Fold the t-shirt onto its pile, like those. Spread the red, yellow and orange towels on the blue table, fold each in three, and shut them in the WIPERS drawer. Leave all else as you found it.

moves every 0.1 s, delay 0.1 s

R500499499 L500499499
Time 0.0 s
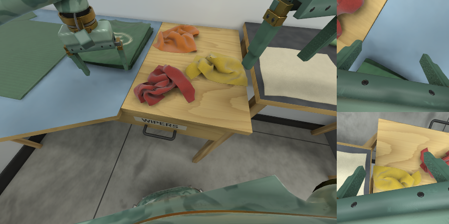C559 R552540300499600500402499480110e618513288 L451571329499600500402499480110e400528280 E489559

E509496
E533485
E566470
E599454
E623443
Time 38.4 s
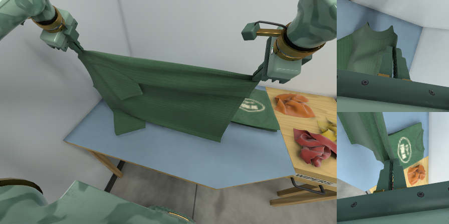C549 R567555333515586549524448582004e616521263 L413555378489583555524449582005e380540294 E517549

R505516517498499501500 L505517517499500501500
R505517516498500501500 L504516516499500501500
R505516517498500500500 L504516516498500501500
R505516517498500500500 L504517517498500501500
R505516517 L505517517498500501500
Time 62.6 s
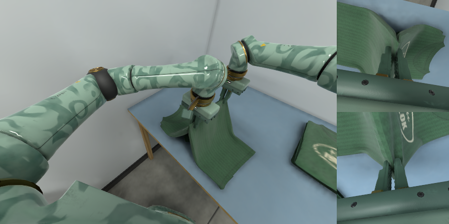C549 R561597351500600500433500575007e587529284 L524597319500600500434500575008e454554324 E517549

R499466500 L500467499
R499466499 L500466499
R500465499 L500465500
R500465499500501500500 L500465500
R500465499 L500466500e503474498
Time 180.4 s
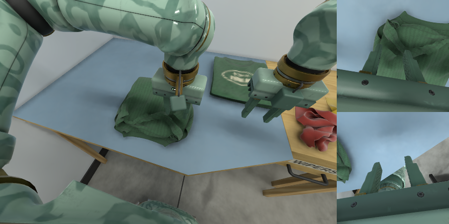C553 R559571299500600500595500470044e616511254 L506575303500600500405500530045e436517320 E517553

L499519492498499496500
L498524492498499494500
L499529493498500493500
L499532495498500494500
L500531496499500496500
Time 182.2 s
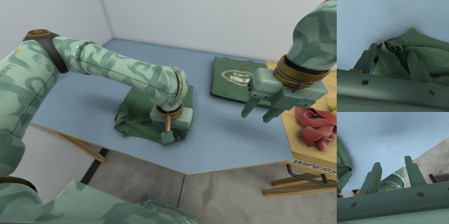C553 R559571299500600500595500470044e616511254 L506600299512599496405513529043e431539323 E517553

L500499499500500500490
L499499499500500500495
L499500500
L500500500
hold
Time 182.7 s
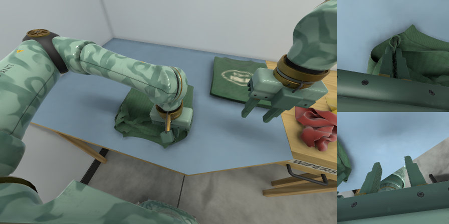C553 R559571299500600500595500470044e616511254 L505600299512599496405513529004e431539323 E517553

hold
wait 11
R499500500 L499492501501501501500
R498500500 L499484502501502502500
R496500499 L499476504501503503500
R494500499 L499469506501504503500
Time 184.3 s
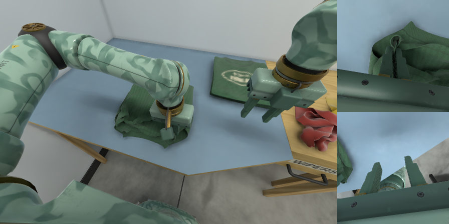C553 R559571299500600500595500470044e616511254 L505596300510599497406511531004e431536323 E517553

R491501500 L498465510502506504500
R489501500 L497463513502507504500
R488501500 L497463516501510503500
R486501501 L496464519501513503500e498482496
R483502502 L495465523502514503500e498488497
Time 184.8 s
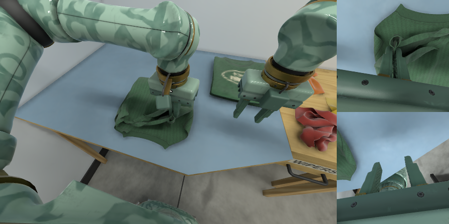C553 R553572299500600500595500470044e613511258 L504577307504600498411505545004e431522321 E517553

R481503502 L494466527502514502500e497487496
R480503502 L494469529501514502500e497487496
R480503502 L494472529501514502500e501492498
R479503502 L494476530501515502500e500496499
R479504503 L493479532501515501500
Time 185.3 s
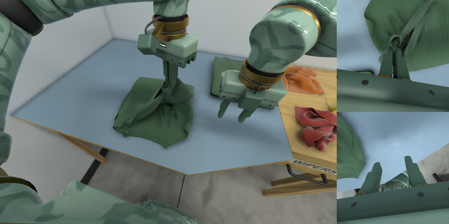C553 R543574300500600500595500470044e606511265 L501560322501600499426501567004e430516319 E517553

R477505503 L493479534501514500500
R476507502 L492482535501514500500
R478507503 L492486534501514501500
R480507503501500500500 L493489532501512500500
R484505502 L495492526501509500500
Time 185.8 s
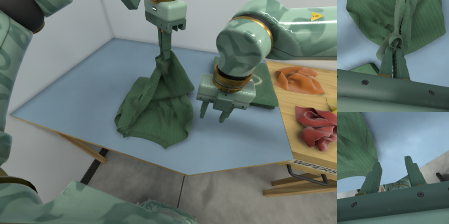C553 R531577302500600499595500470044e597513272 L497550340500600499446501584004e431515319 E517553

R488503501 L496495518501506500500
R494502501 L498498509501504500500
R498500500
hold
R500499499
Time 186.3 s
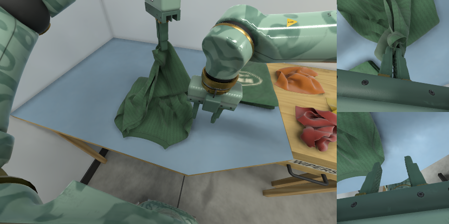C553 R526579303500600500595500470044e593514275 L496548347500600500454500589004e433516320 E517553

hold
hold
hold
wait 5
R494504500
R489509501
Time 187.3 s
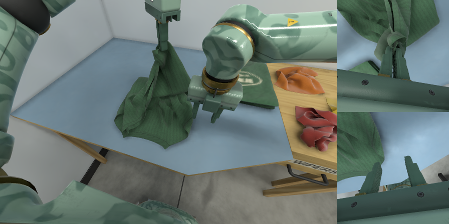C553 R526579303500600500595500470044e593514275 L496549347500600500454500589004e433516320 E517553

R484515501
R481520500
R482525500
R486529500
R491530499
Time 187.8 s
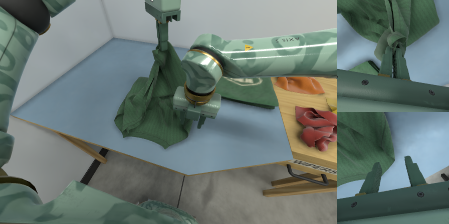C553 R517590303500600500595500470044e586520280 L496549347500600500454500589004e433516320 E517553

R494527498
R497522498
R498516499
R500509499
hold
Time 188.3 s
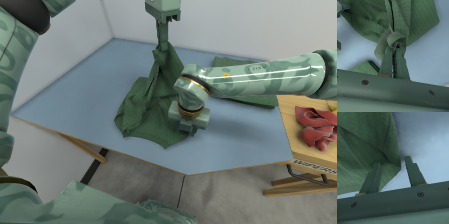C553 R515602303500600500595500470044e582528283 L496549347500600500454500589004e433516320 E517553

hold
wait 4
R499501500
R499502500
R500502499
R500502499
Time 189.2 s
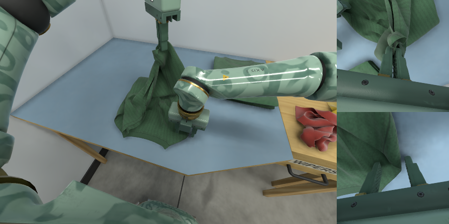C553 R515603303500600500595500470044e582529283 L496549347500600500454500589004e433516320 E517553

R500502499
R500502500
R500502500
R500502499
R500502499
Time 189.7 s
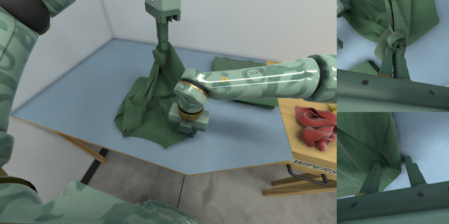C553 R515604303500600500595500470044e582530283 L496549347500600500454500589004e433516320 E517553

R500502499
R500502499
hold
hold
R500502499499500500460
R500502499499500500460
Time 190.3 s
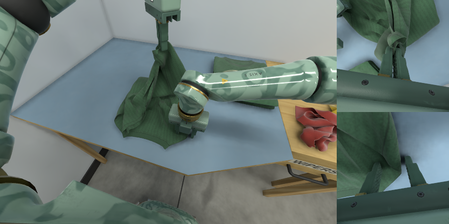C553 R515605303500600500595500470044e582530283 L496549347500600500454500589004e433516320 E517553

R500502499500500499467
R501501499500500499500
hold
R501502499
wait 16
R501494500 L497498501501502500500
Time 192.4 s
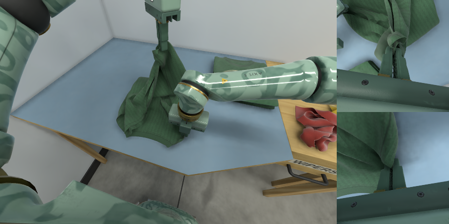C553 R515605303500600500595500470003e582531283 L496549347500600500454500589004e433516320 E517553

R501484500 L494497502502503500500
R501472501500498500500 L490495503503505500500
R502463501500497499500 L487494503503507500500
R503459502500496499500 L484493504503508500500
R505458503501493499500 L481493506504509500500
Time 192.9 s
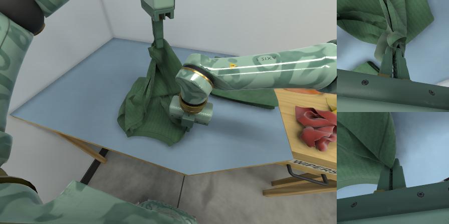C553 R516594303500600500596500472003e583523282 L492547349501600503460497592004e430516319 E517553

R509459504503489498500 L480493506505509500500
R513461505504486497500 L480494506505509500500
R516463506504484496500 L479494506505509499500
R519464507504484496500 L478494506505509499500
R520466507505484497500 L477493506506509500500
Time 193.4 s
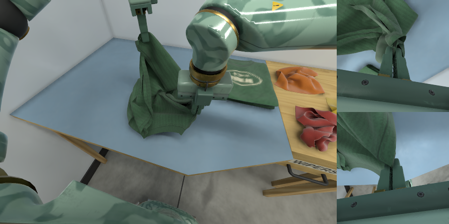C553 R521572306503600506600497494003e586508276 L481544352503599512476489596004e420518318 E517553

R520468507505484497500 L477493506506509501500e479500492
R519470508504484496500 L477494507505509500500e479498491
R517472509505485495500 L477494507505509500500
R516474509505485495500 L477494507507508500500
R516475510505485494500 L477494507507508501500
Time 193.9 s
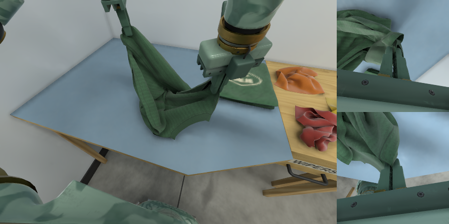C553 R532556311506598517597490523003e592498267 L469541356506598521492480598004e410520314 E517553

R515476510506486493500 L476494507507508501500
R514478510506486493500 L476494507507508501500
R514479510506485493500 L475494506508508501500
R514480511506486493500 L476494506507508501500
R513483511505487494500 L477495507506508501500
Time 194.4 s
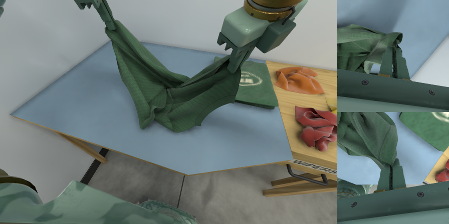C553 R540544316511595530585475546003e594491260 L456538360509594533507467594004e400525310 E517553

R511486510504488494500 L480495506506507501500
R508490508504491495500 L484497505505505501500
R505493505503494497500 L489497503504503501500
R503496502501496499500 L494498501502502500500
hold
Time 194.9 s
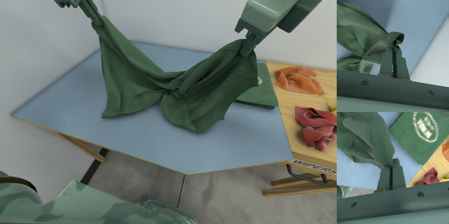C553 R545537321513591540572464559003e596489257 L446536363512591540518458589004e394529306 E517553

hold
hold
hold
hold
hold
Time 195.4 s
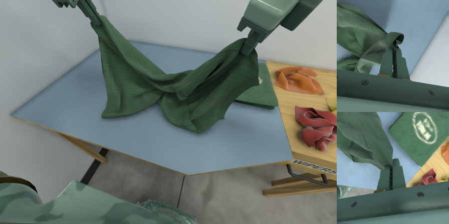C553 R545537322513591540571464560003e596489256 L446536363512591541519458589004e394529306 E517553

hold
hold
hold
hold
hold
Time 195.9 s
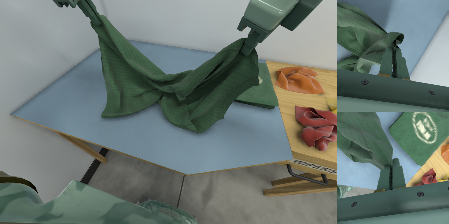C553 R545537322513591540571464560003e596489256 L446536363512591541519458589004e394529306 E517553

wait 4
R500498499 L500498499
R500494499501500500500e499496499 L500493499e500495499
R499487498e498490497 L499486498501500500500e499486496
R499479497e497484496 L499479497e499478493
R499474497e496480495 L499474497e500473493
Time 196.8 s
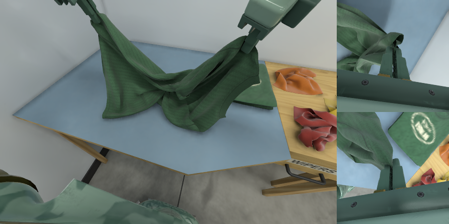C553 R545536323513591540571463560003e596490257 L446535364512590541519457589004e394529306 E517553

R500472498e495478494 L500472498e502472494
R501477499e496479495 L500476499e502475495
R500478500501500499500e496479495 L500478500e501476495
R500478500e496479496 L500479500e501477495
R500478499e496479496 L500477499e501476495
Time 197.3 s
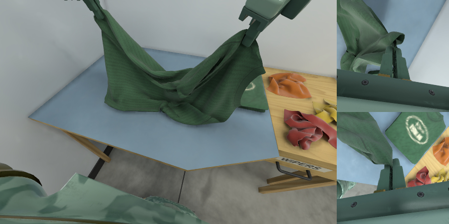C553 R547535328513590541571463560003e596491259 L448534369512590541519457589004e396527309 E517553

R500477499e496479495 L500477499e501476495
R500478500e496480496 L500479500e502478496
R500480500e497481497 L500480500e502479496
R501479500e497480497 L500478500e502477496
R501479500500500500500e496480497 L500478500e502476496
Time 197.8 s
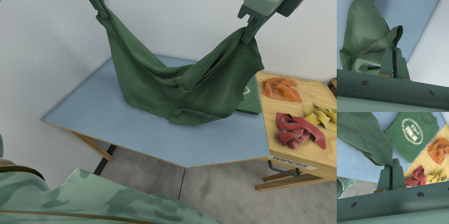C553 R549535333513590541571462560003e595492262 L449534374512590541519457589004e399527312 E517553

R500482500e497482498 L501482500e501479497
R500488500e498485499 L500489500e500484497
R500495501499500500500 L500495501
L500499500
hold
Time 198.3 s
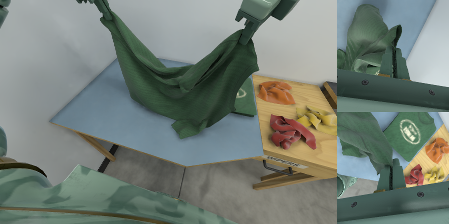C553 R550538337513591540571463560003e595492265 L450537378512590541519457589004e401526313 E517553

hold
L500498498500500500500
hold
hold
hold
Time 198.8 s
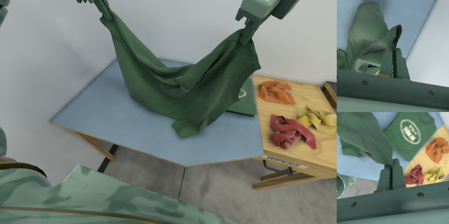C553 R550537336513591540571463560003e595492265 L450537378512590541519458589004e401526313 E517553

hold
B500501500
B502508500
B504521500
B507534499
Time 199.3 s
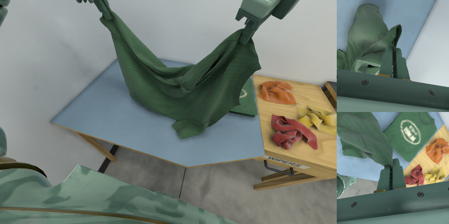C553 R550537336513591540571463560003e595492265 L450536378512590541519457589004e400526313 E517553

B509543499
B510546499
B509543499
B507533500
B504520500
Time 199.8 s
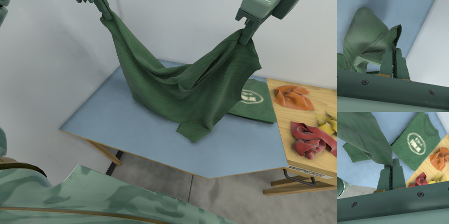C553 R550537336514591540571463560003e597492263 L450537378513591541518458589004e403526312 E517553

L503497498
R504499497
hold
hold
hold
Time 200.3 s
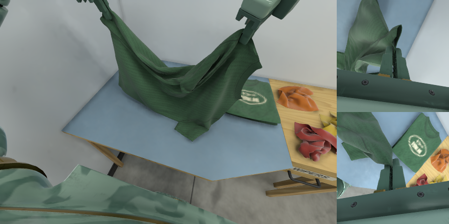C553 R550537336513591540571463560003e594492265 L450536378512590541519458589004e400526313 E517553

hold
hold
hold
hold
hold
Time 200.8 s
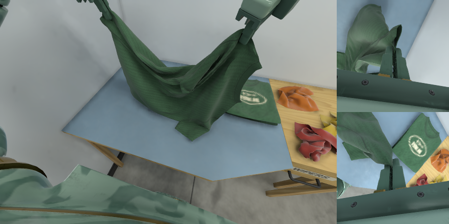C553 R550537336513591540571463560003e595492264 L450536378512590541519458589004e401526313 E517553

hold
hold
R502494503502498498500 L497495503503500500500
R503489508504497496500 L492489507505500500500
R505483514506495495500 L488484512508500501500
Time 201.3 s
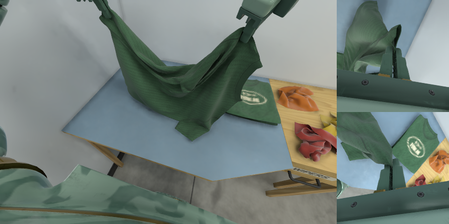C553 R550536337514590542569461560003e595492264 L449535379512589543519455588004e400526313 E517553

R507478519507493493500 L485480518511499501500
R510475523509492491500 L484477523513499501500
R511474526510492490500 L484476526514500501500
R511473528510491490500 L486476528515500501500
R512474529510491490500 L487477529515499501500
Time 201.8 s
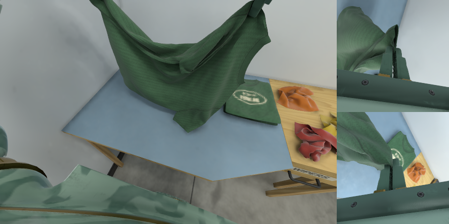C553 R555524350520580556554443562003e591489264 L441524391511579560519439577004e401526313 E517553

R513477531511491490500 L489478530515499501500
R513478532511491490500 L491479532515499501500
R514479533511493491500 L493480533515498499500
R515480534512495491500 L494481534515498498500
R515482536512496491500 L496482537516498497500
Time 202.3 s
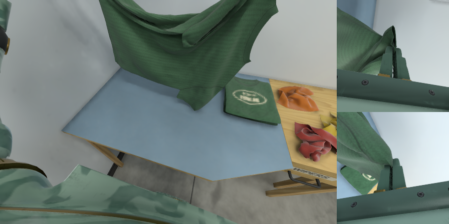C553 R562512367523564573534424556003e588490267 L436513408509561579517421559004e405526316 E517553

R515482537512497491500 L497483540516498497500
R516483539513497491500 L499484542515497497500
R517484540513497491500 L501485542515497497500
R517486538512497491500 L504486541515498497500
R515487535511497492500 L504488538513498498500
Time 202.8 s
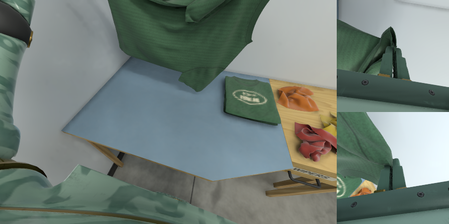C553 R571504388528543586517410540003e582496274 L435504430509538592511408537004e416525321 E517553

R511490527509498494500 L504490529510498498500
R508493519506499496500 L503493520508498499500
R504496509504499498500 L502495510
R501498502
hold
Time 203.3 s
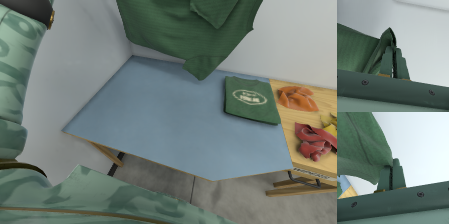C553 R575501399528531591509405530003e574504281 L437501442508526596508404525004e433516323 E517553

hold
hold
L500499499
hold
R500499499
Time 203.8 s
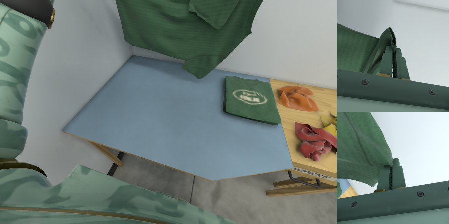C553 R575501399528531591509405529003e575504281 L437501442508526596508403525004e434516323 E517553

hold
hold
hold
hold
hold
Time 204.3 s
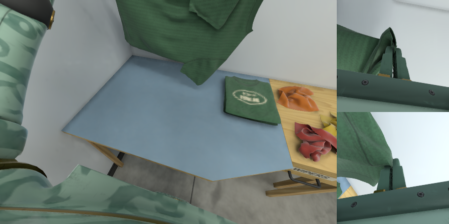C553 R575501399528531591509405529003e575504281 L437501442508526596508403525004e433516323 E517553

E500496
E500479
E500453
E500433
E500432
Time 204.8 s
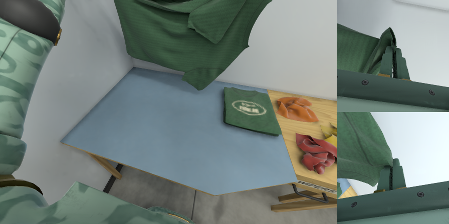C546 R575503398528531591509405529003e575506280 L437503441508526596508403525004e433518321 E517546

E500452
hold
hold
hold
hold
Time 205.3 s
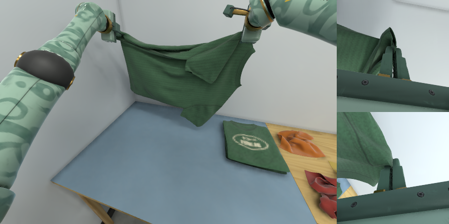C535 R575507397527531591509405529003e575511279 L436507439507526596508403525004e433523320 E517534

hold
hold
hold
hold
hold
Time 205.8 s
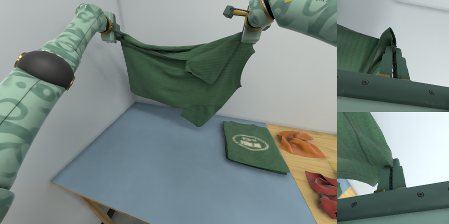C534 R575507397527531591509405529003e575511279 L436507439507526596508403525004e433523320 E517534

hold
hold
hold
hold
hold
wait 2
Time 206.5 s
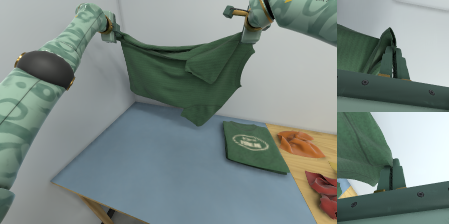C534 R575507397527531591509405529003e575511279 L436507439507526596508403525004e433523320 E517534

hold
hold
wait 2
R503503498499500500500 L499506499
R506509497498500500500 L498514500499500500500
R508515495498500500500 L497524501498500500500
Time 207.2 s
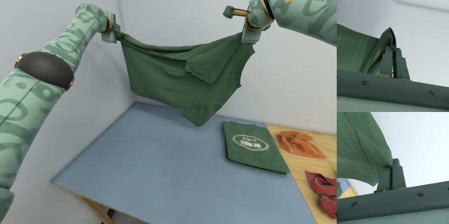C534 R575508397527531591509405530003e575511279 L436508439507526596508403525004e432524320 E517534

R511519494497501501500 L498530500498500500500
R509523493495500501500 L498534499497500501500
R504526492494500501500 L497535498496500501500
R501527490494500502500 L496534496495500502500
R498527487493500502500 L496532492494500503500
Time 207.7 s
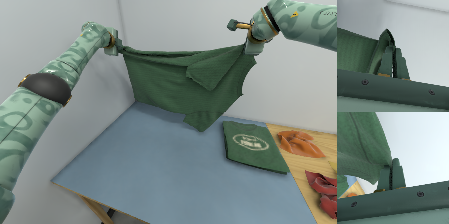C534 R579519394527538588510408537003e583512276 L435525439507531595509405530004e424536321 E517534

R496528483493500502500 L495530488493500503500e481514495
R495528480493501503500 L493529484492500502500
R493528477493501503500 L492528479492500502500
R492529474492500502500 L491527476492500503500
R492529471492500502500 L490527474492500503500
